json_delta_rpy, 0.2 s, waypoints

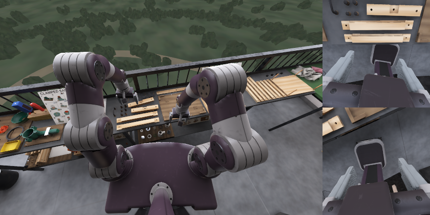R 321 -121 244, 0 0 -100, 0 -100 0, 94. L 432 207 307, 0 0 -100, 0 -100 0, 94. Base. Camera 1 5 905, 54 -2 -84, -3 -100 0

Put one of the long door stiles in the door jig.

{"right": {"position": {"x": 7.4, "y": -5.0, "z": -3.1}, "rotation": {"roll": 0.2, "pitch": 0.4, "yaw": 0.0}}, "left": {"position": {"x": 7.7, "y": -5.5, "z": -2.4}, "rotation": {"roll": 0.2, "pitch": 0.3, "yaw": -0.1}}, "base": {"forward": 81.4, "left": -47.5, "turn_left": 7.7}}
